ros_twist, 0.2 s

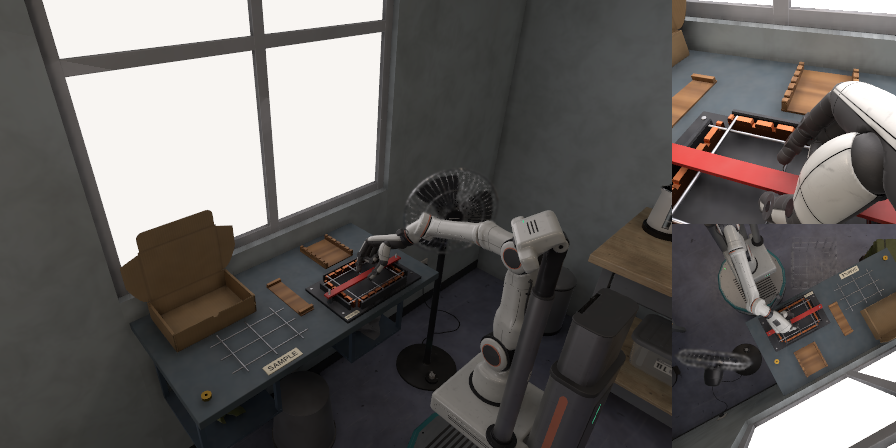R 602 91 60, 2 56 -83, 100 -1 2, 22, tips 22 36 176, 22 97 178, 9 63 99, -14 58 88, -31 56 80. Base. Camera -381 1093 1101, 65 -56 -51, -66 -75 0

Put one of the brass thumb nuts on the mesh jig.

twist: {linear: {x: 0.000, y: 0.000, z: 0.000}, angular: {x: 0.00, y: 0.00, z: 0.00}}
gripper: {position: 0.023}
thumb: {thumb_x: 0.000, thumb_y: 0.000, thumb_z: 0.000}
index: {index_x: 0.000, index_y: 0.000, index_z: 0.000}
middle: {middle_x: -0.005, middle_y: 0.002, middle_z: 0.004}
ring: {ring_x: 0.001, ring_y: 0.003, ring_z: 0.012}
little: {little_x: 0.004, little_y: -0.002, little_z: 0.008}
cmd_vel: {linear: {x: 0.000, y: 0.000}, angular: {z: 0.00}}
